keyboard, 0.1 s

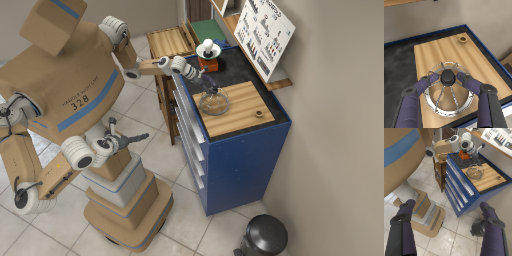R -266 886 653, 14 64 76, 99 -4 -15, 126, tips 0 -74 146, 0 74 147. L 85 1094 1090, 74 67 -1, -1 0 -100, 34, tips 0 25 146, 0 -26 147. Base. Camera 1227, -2 79 61, 100 3 0

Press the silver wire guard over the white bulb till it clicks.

L> x11 thumb 0 -1 0 index 0 2 0
